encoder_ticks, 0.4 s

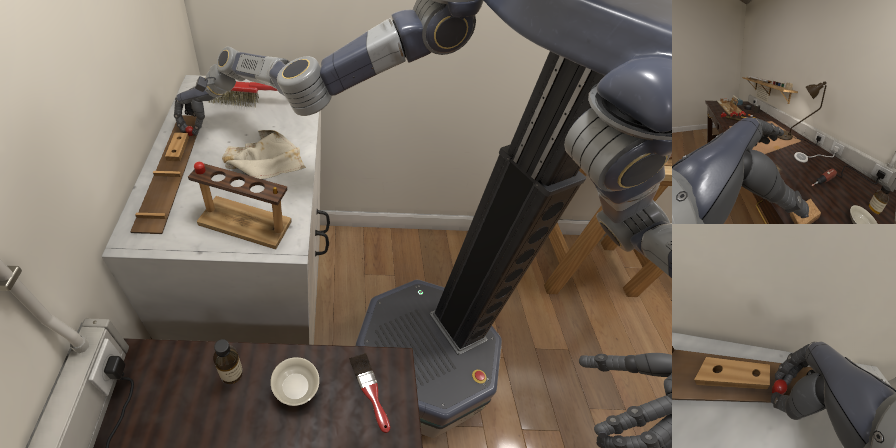R joints 18 66 92 50 -30 -47 -41, 567 -599 24, 27 15 -95, 68 -73 8, 17, tips 15 29 125, 24 61 126, 7 61 126, -10 40 66, -21 39 60. L joints -11 -40 92 116 109 -68 -9, 254 441 233, 71 -45 -54, -67 -66 -33, 96, tips 15 12 123, 21 -106 124, 4 -106 125, -13 -107 122, -28 -104 102. Torso joints 687. Base. Camera 657 467 779, -31 -58 -75, -90 43 4
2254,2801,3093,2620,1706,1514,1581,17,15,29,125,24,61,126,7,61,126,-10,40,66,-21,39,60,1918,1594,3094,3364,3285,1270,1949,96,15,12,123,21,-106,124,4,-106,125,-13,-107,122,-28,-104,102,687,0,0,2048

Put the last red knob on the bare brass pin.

2251,2809,3104,2627,1697,1512,1575,0,16,43,121,23,55,124,6,54,123,-10,40,61,-20,40,55,1918,1594,3094,3364,3285,1270,1949,96,15,12,123,21,-106,124,4,-106,125,-13,-107,122,-28,-104,102,687,0,0,2048
